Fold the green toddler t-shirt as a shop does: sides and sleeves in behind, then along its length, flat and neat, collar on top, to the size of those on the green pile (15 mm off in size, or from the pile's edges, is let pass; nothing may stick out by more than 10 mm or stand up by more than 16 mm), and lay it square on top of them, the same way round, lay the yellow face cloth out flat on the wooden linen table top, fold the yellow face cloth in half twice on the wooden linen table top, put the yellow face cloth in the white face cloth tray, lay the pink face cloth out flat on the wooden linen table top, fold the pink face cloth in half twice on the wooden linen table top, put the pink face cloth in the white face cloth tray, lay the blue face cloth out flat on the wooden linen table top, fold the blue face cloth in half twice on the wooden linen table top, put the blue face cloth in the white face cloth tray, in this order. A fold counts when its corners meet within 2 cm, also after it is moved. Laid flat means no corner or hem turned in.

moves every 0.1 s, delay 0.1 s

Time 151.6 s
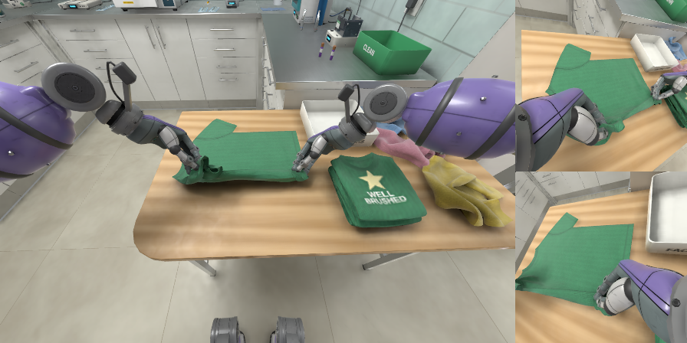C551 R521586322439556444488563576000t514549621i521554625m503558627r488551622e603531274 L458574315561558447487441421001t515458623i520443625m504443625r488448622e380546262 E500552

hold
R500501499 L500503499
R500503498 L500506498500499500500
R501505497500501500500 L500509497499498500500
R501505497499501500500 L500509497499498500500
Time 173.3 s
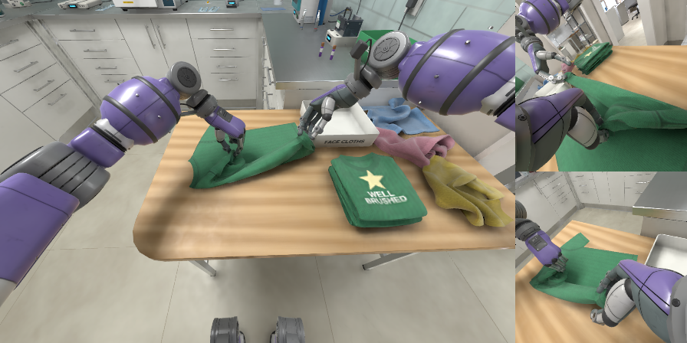C551 R529574343456567441464547581031t515523624i521570625m504570626r488571622e592528285 L476593345500600500402500517000t516462623i517446624m507455563r490457556e416554291 E500552

Ri500499500m500499500
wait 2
R500500499501499500500 L499496498
R500500497502497500500 L499491497500499500500
R500501496504495500500m500500499 L499486496501498500500
R499501495504494500500 L499485495500498500500
R499501494504494500500 L498484494500498500500
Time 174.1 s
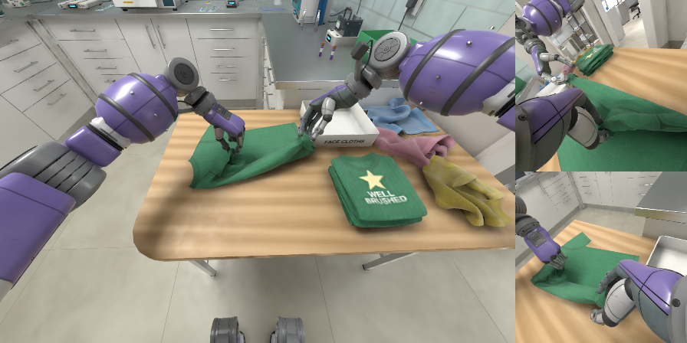C551 R529574342458570441460544581031t515523624i521570625m504570625r488571622e592528284 L475589344500600501401500516000t516462623i517446624m507455563r490457556e413553290 E500552

R499501494505493501500m501501500 L498483493500498500500
R499502493505492501500i500501500 L497482491500497500500
R499502492505492500500 L497482490
R499501491506492500500 L497483489499497500500
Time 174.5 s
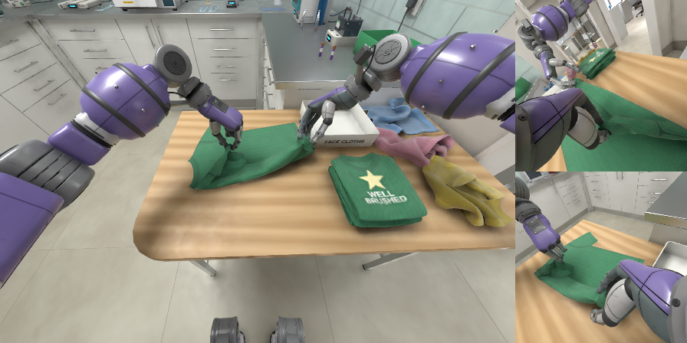C551 R528575340464573442452539579032t515523624i521570625m504570625r488571622e594529283 L474582341500600501401500512000t516462623i517446624m507455563r490457556e410551289 E500552

R499501491507491500500 L497483488500497500500
R498502490506491501500 L497484487500497500500
R497502490506491501500 L496486487500497500500
R497502489507490500500m499500500 L495489486499497499500
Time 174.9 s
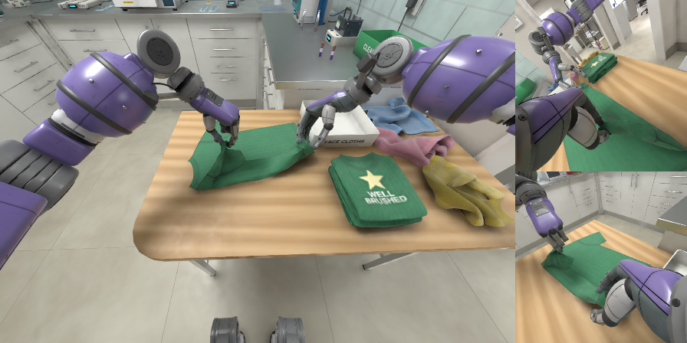C551 R528576336470578445443532576032t515523624i521571625m504571625r488571622e595529281 L473576336500600501400500509000t516462623i517446624m507455563r490457556e406550287 E500552

R497502488508489500500i500499500 L495490484500497499500
R497502487508488500500i500499500 L494492483500497500500
R497502486508488501500i500499501 L494492481
R496503486508488501500e505499495 L493493479499498500500
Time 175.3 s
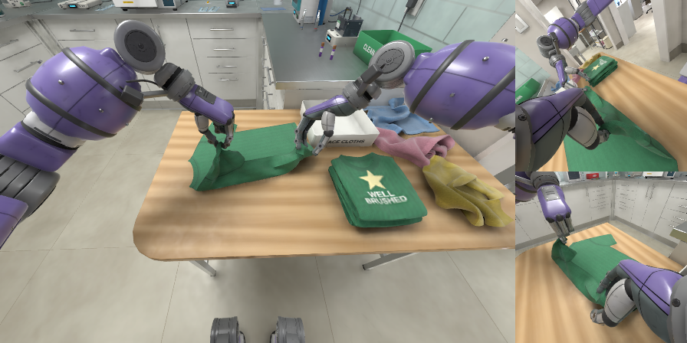C551 R527577331479584450431523568032t515523624i521570625m503570625r488571622e598530279 L471571329500600501400500504000t516462623i517446624m507455563r490457556e400550283 E500552

R496503485508488500500 L493494478499497500500
R496503484509487500500m501500501 L492495477500497500500
R495503485509487500500 L491495477500498500500e481495484
R495504485509487500500i500499499m501499500 L491496477500498500500
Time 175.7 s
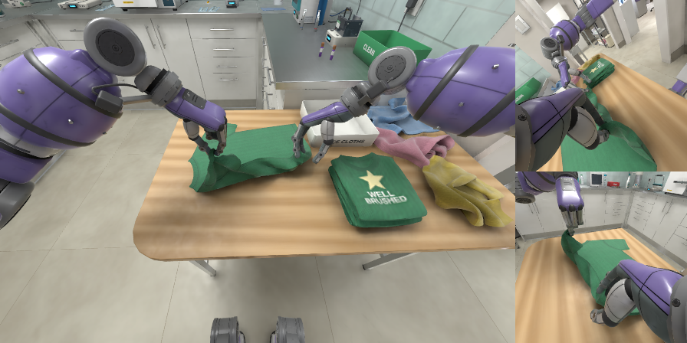C551 R526579325486590458419515557032t515523624i521570626m504571626r488571622e600531276 L468569320500600501400500500000t516462623i517446624m507455563r490457556e393549277 E500552

R496504485508488500500 L491497478499498500500
R496504485508488501500 L493499478499498500500
R496504486508488501500 L493500480
R496505486508488500500m500501500 L492502481500499500500
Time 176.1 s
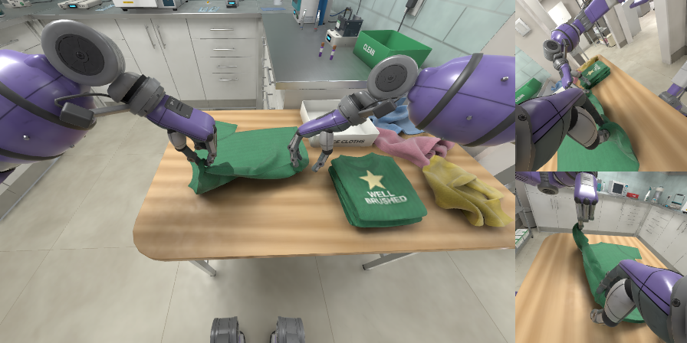C551 R524580320493594467410508544031t515523624i521569625m504569625r488571622e602532274 L464568311500600501400500497000t516462623i517446624m507455563r490457556e386547270 E500552

R495505486508488500500i499500500 L492503482
R495505487508489501500 L493504482
R496505489507490501500 L493505483
R496506489507490500500m499501500 L493506484
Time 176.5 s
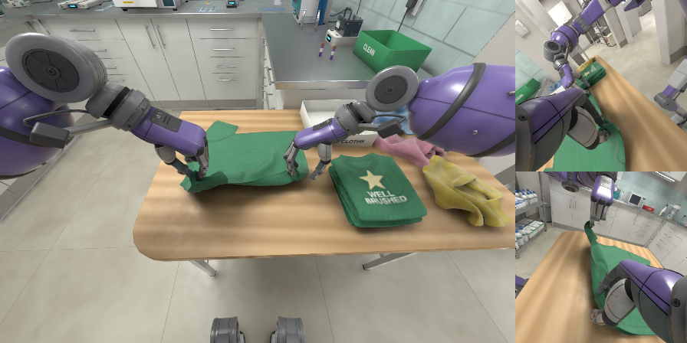C551 R522582314497597478404503529031t515523624i521570625m504570625r488571622e604533272 L461569303500600501400500497000t516462623i517446624m507455563r490457556e381547263 E500552

R496506489507490500500 L493507485
R496506490506490500500e502499498 L494507486
R497506491506491500500 L494507487
R496505491505492500500 L494507488
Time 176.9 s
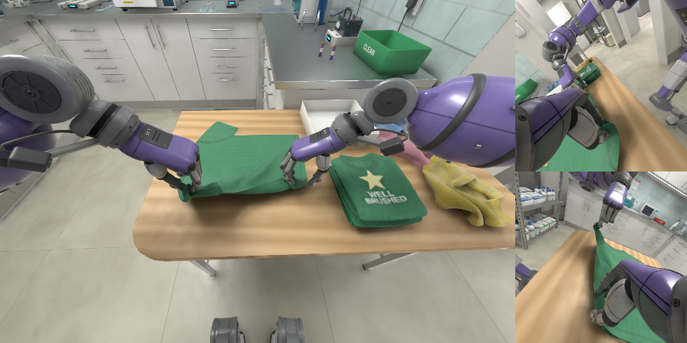C551 R521585311499599486402502518031t515523624i520570625m503570625r488571622e604533271 L459572298500600501400500497000t516462623i517446624m507455563r490457556e378546258 E500552

R497505492505493500500i501500499m501501500 L495507489
R497504493504494500500 L496507490
R498504494504495500500i501500500 L497506492
R498502496502496501500
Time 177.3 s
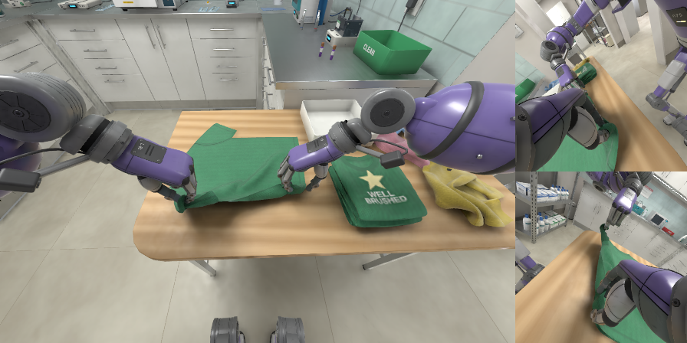C551 R520587308500600493400501507032t515523624i521570625m504571625r488571622e605534271 L457575293500600501400500497000t516462623i517446624m507455563r490457556e375544252 E500552

L499501498
R500500501500500500500i499500500m500499500
hold
hold
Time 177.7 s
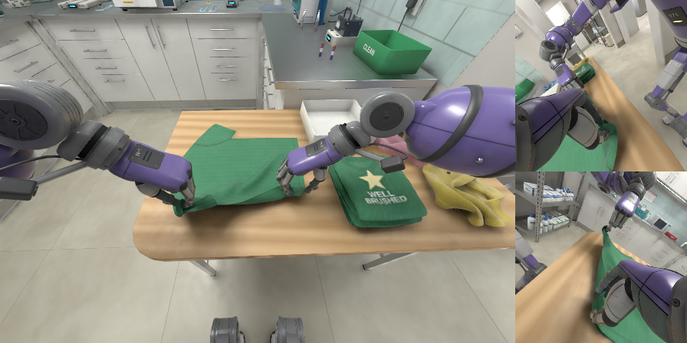C551 R519587307500600495400500504032t515523624i521570625m504571625r488571622e605534271 L456575292500600501400500497000t516462623i517446624m507455563r490457556e375544251 E500552

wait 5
R502502496501499500500i500500501m500499501 L502504499498500500500
R503504491502497500500 L504507497497500500500
R505506488502496500500 L505511495496500500500
R506506487503496500500i500499500 L506512493495500499500
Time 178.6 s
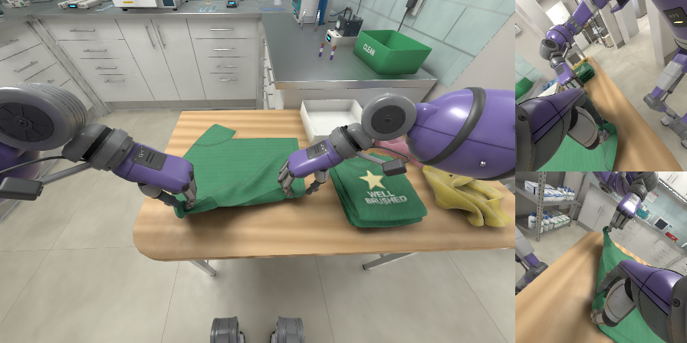C551 R520588306500600496400500503032t515523624i521570626m504570626r488571622e606534269 L457577291500600498400500497000t516462623i517446624m507455563r490457556e375545252 E500552

R505505487503497500500m500500499 L506511494495500499500
R504504489502497500500 L505509495496500500500
R503503494 L503506497
R501501498500499500500i500500499 L501503499499500500500
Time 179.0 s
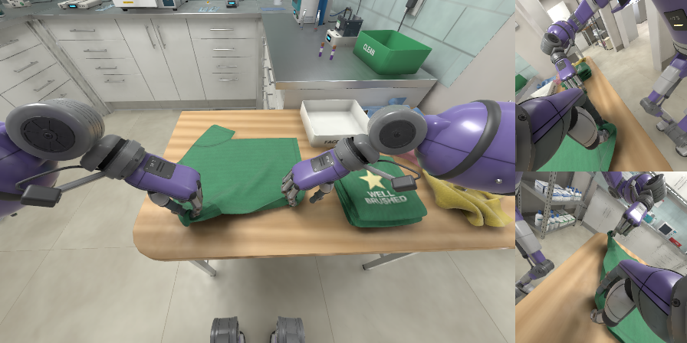C551 R522590301500600500400500498031t515523624i521570626m504570626r488571622e608535266 L459581289500600492400500497000t516462623i517446624m507455563r490457556e376547253 E500552

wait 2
R500500500i500501500
hold
Rt500496501i499506502m500496498r500499499
Rt500486502i498517502m501483486r501487493
